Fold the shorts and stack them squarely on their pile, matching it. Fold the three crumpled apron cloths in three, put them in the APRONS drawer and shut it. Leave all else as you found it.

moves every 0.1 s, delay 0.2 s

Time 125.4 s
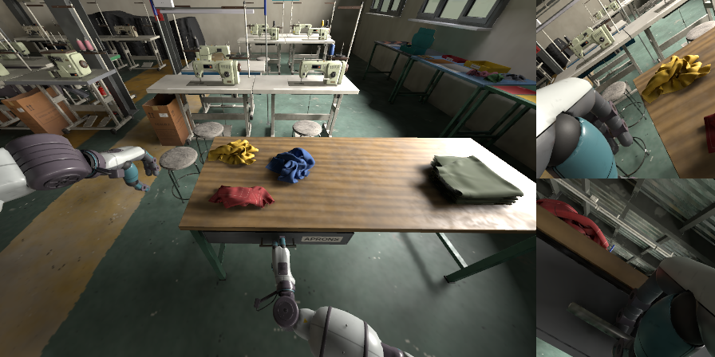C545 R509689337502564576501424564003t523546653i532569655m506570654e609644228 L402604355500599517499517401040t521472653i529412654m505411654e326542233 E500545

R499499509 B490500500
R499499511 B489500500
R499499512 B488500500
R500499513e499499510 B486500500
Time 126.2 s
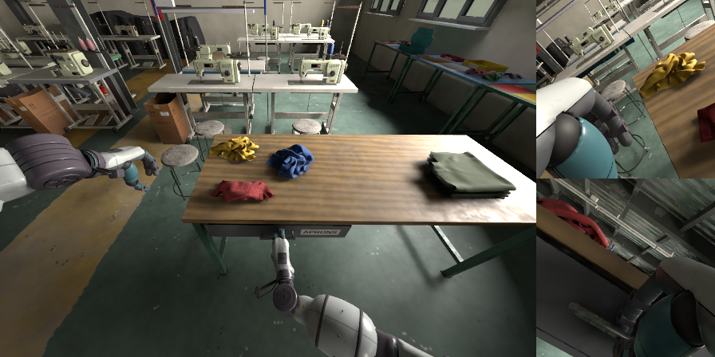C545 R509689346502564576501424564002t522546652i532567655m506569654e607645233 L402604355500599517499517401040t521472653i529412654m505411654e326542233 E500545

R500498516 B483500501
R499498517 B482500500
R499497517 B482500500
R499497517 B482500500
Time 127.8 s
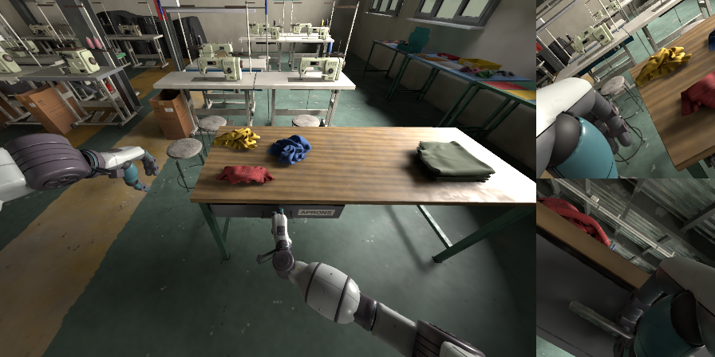C545 R510690374502565576501424565000t522548652i532565654m505566653e599645250 L402604355500599517499517401040t521472653i529412654m505411654e326542233 E500545

R499495511e498498509 B488500500
R499495509 B489500500
R499495508 B490500500
R499495507 B492500500
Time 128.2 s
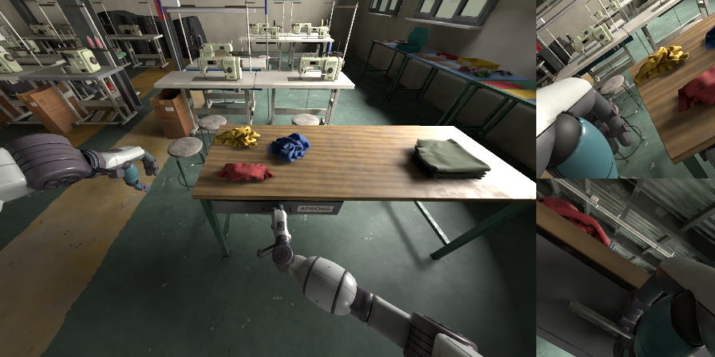C545 R510690380502565576501424565000t522548652i532565654m506566653e598644253 L402604355500599517499517401040t521472653i529412654m505411654e326542233 E500545

R499495506 B493500500
R499495505 B494500500
R499495504 B496500500
R499495502 B497500500
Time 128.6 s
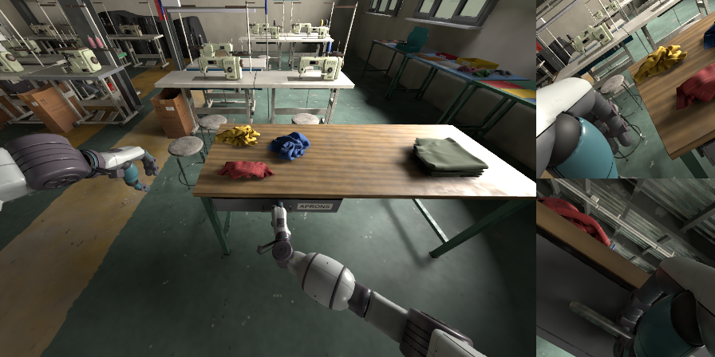C545 R510690383502565576501424565000t522548652i532565654m506566653e597644255 L402604355500599517499517401040t521472653i529412654m505411654e326542233 E500545

R499495501
hold
hold
R500499498t504532485i497479490m501492496
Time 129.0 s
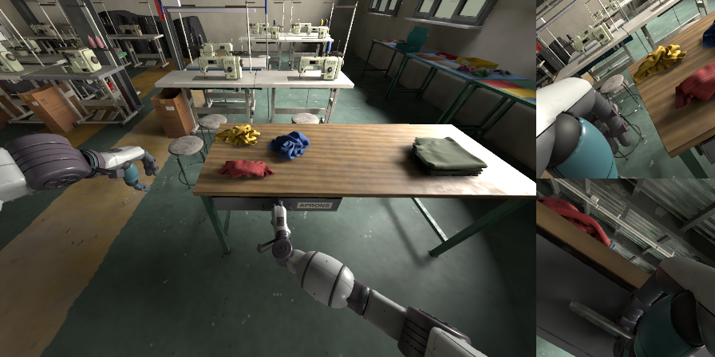C545 R510690384502565576501424565000t522548652i532565654m506566653e596644256 L402604355500599517499517401040t521472653i529412654m505411654e326542232 E500545

R500499493
R500499487
R500499481
R500498477
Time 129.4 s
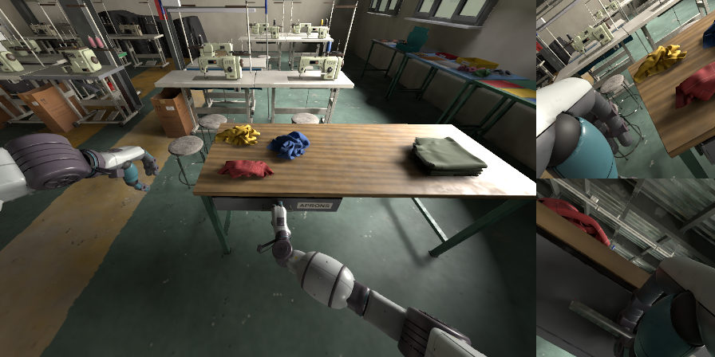C545 R510690384501564577501423564000t522548652i531565654m507565653e596644256 L402604355500599517499517401040t521472653i529412654m505411654e326542232 E500545

R500498473
R500498472
R500498471
R500498471
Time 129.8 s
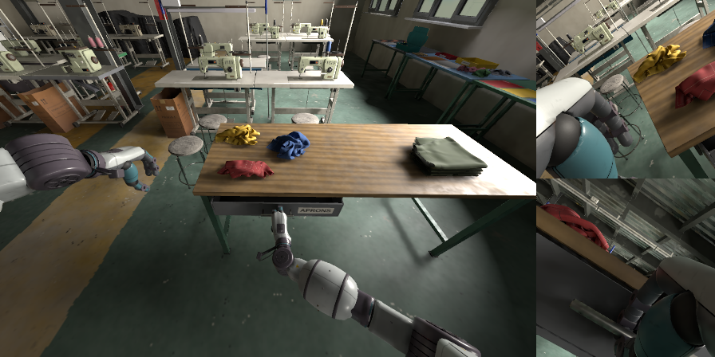C545 R510690375501564576501424564000t522549651i531565654m507565653e598645250 L402604355500599517499517401040t521472653i529412654m505411654e326542232 E500545

R500498471
R500498471
R500498471
R500498471
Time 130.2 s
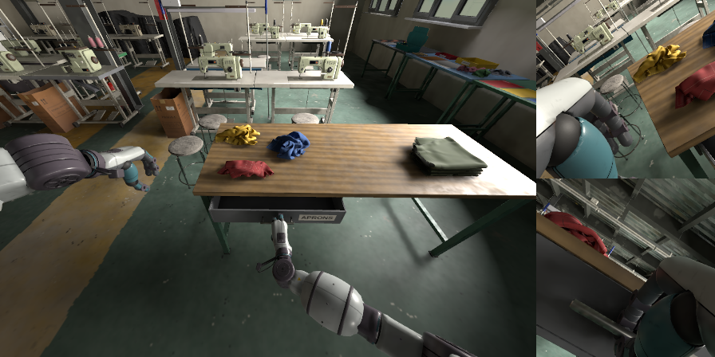C545 R510690365501564576501424564000t522549651i531565654m507565653e601646243 L402604355500599517499517401040t521472653i529412654m505411654e326542232 E500545

R500498471
R500498471
R500498471
R501498471
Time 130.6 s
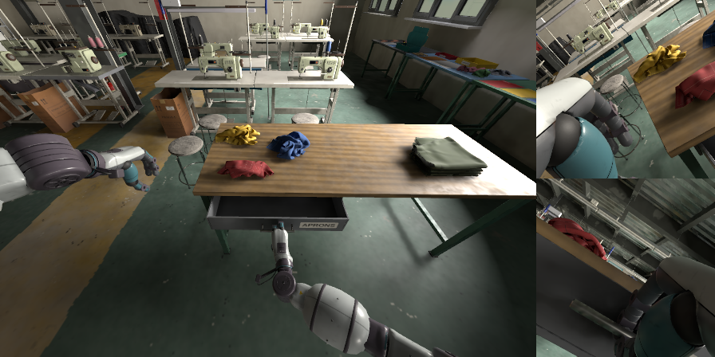C545 R509690354501564576501424564000t522549651i531565654m507565653e603646236 L402604355500599517499517401040t521472653i529412654m505411654e326542232 E500545

R501498471
R500498471
R500498471
R501498472
